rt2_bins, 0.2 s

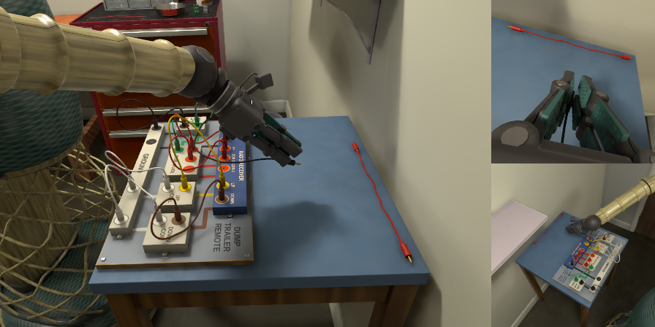R 778 -109 110, 71 13 -69, 18 -98 0, 10. Camera 850 -690 493, -21 79 -58, 97 23 -3

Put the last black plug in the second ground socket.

0 97 137 149 124 148 144 255
